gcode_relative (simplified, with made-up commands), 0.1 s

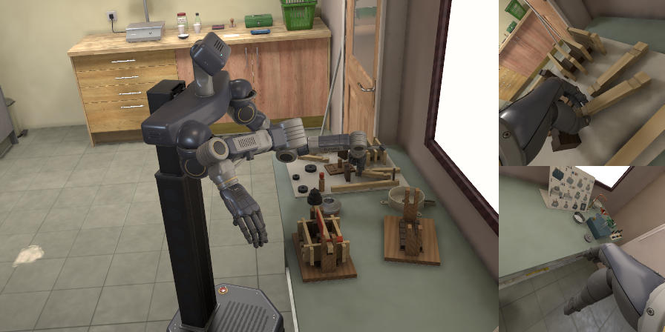R 322 -440 1119, 0 0 -100, 85 -53 0, 96, tips 15 -12 123, 21 106 124, 4 106 125, -13 107 122, -28 104 102. L 522 481 816, 0 0 -100, 11 -99 0, 16, tips 14 -31 124, 24 -61 126, 6 -62 125, -10 -40 62, -21 -39 56. Base. Camera 708 -1459 1908, -30 83 -48, 95 31 -7

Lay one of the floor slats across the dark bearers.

T2 G91 G1 X0.1 Y-0.2 Z8.6 A0.0 B0.0 C0.0 S0.9
T2 M100 (ring) 0.0 0.0 -1.3
